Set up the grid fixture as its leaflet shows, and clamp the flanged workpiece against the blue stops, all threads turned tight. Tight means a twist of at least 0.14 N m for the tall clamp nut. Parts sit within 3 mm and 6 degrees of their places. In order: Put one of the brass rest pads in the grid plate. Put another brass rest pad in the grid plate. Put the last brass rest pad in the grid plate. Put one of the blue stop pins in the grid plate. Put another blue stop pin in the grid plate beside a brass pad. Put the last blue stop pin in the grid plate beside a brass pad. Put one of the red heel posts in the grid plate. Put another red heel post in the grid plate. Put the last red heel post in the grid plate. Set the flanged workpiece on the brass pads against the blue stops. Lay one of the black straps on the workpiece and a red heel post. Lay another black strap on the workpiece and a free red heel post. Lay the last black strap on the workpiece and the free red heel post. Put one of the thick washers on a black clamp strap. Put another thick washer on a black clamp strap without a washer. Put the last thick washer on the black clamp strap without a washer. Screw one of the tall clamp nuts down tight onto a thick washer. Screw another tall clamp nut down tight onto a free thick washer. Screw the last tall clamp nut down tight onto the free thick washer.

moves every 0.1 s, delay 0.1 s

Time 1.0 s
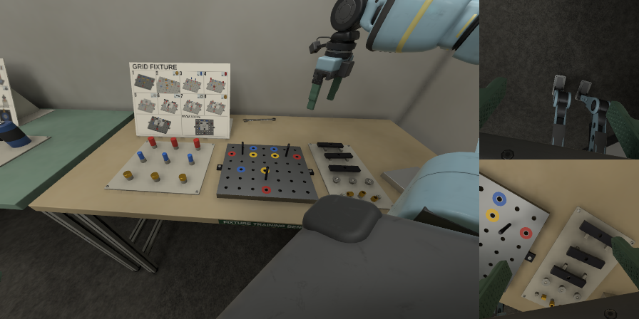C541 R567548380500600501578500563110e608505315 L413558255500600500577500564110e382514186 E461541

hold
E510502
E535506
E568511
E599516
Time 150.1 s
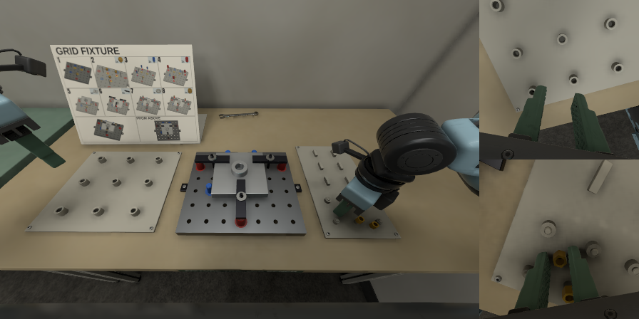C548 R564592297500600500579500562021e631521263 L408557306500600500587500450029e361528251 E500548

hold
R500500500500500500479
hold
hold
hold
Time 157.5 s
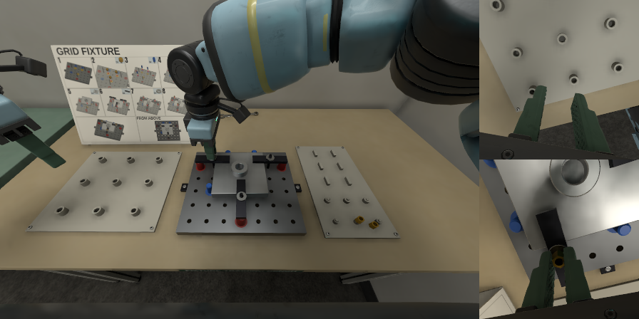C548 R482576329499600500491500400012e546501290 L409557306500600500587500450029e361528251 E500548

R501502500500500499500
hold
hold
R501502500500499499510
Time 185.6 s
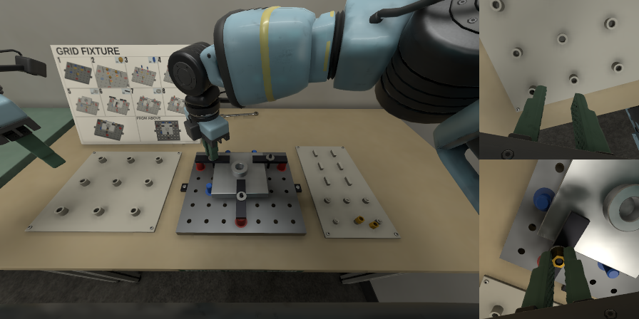C548 R482577329499600500561501420012e550508294 L408557306500600500587500450029e361528251 E500548

R501501499500505500500
hold
hold
R500501500500500499513
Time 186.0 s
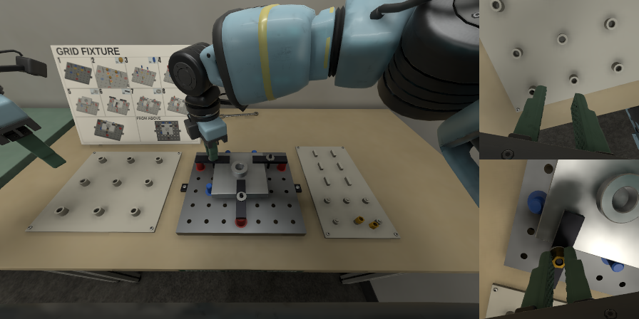C548 R482577328499600500552501414013e549507293 L409557306500600500587500450029e361528251 E500548

hold
hold
hold
R500498499
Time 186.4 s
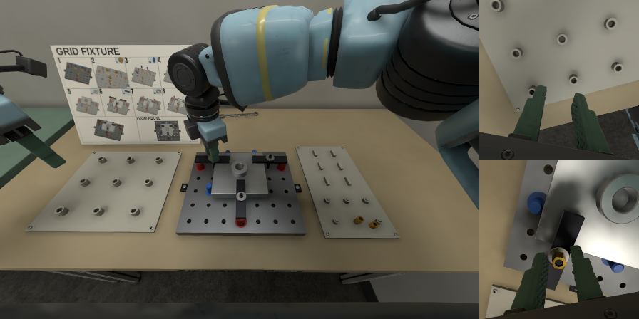C548 R482577329500600500552500414026e549507293 L408557306500600500587500450029e361528251 E500548

R500490499500494500500
R503483499500487500500
R515485494500478500500
R529491488499471501500
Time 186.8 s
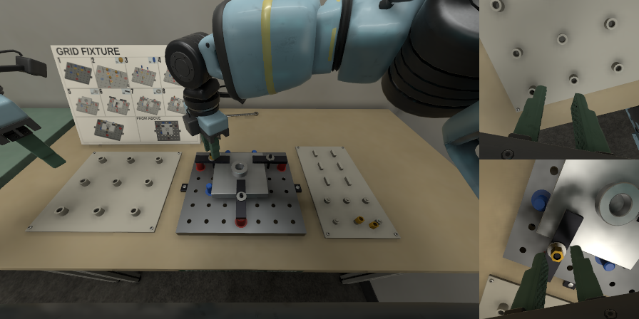C548 R483573328500600500563500422026e550506293 L408557306500600500587500450029e361528251 E500548

R542495483499468501500e548491499
R549499479500470500500e553491495
R551500477500470500500e555495493
R551500477499470500500e555498490
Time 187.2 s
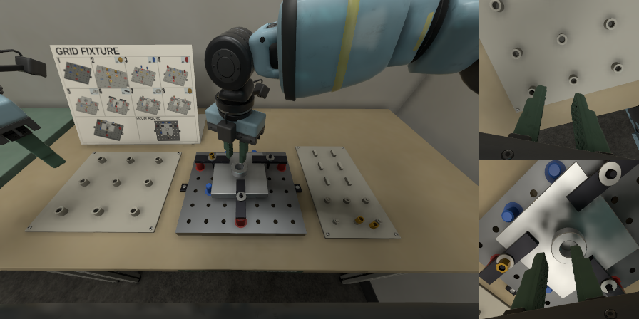C548 R504571319500600500593500463026e575502292 L408557306500600500587500450029e361528251 E500548

R551500478499471500500
R553500478500470500500
R552499478500470500500
R552500477499471499500e551508477
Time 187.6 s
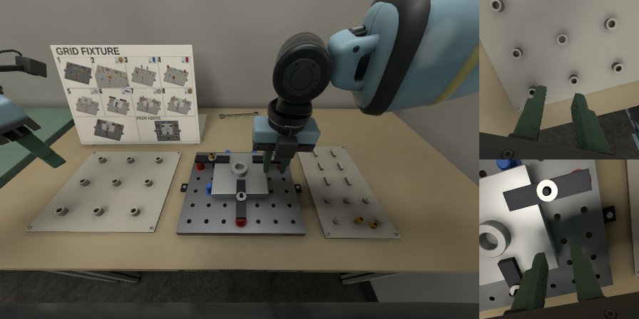C548 R523571310499600501600501501026e593503287 L408557306500600500587500450029e361528251 E500548

R551500477499471499500e549509473
R551500478499470500500e548512469
R552500478499470500500e548519466
R552500478500470500500e547528464
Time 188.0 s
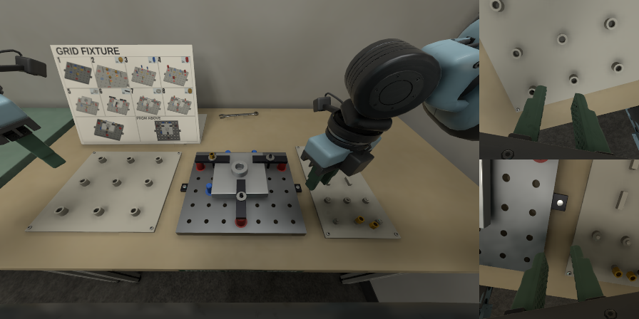C548 R545571300499600500590501544026e615508275 L408557306500600500587500450029e361528251 E500548

R551501478500470500500
R549504479500471499500
R538514484499476499500
R524524489499483499500
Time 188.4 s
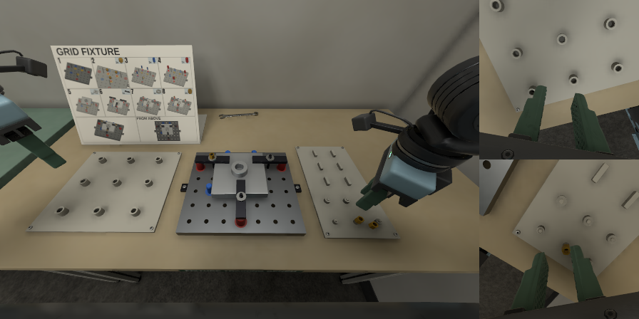C548 R566572291499600501563500578026e633520258 L408557306500600500587500450029e361528251 E500548

R511527495499490500500
R504524499500495500500
R501514500
R500505500
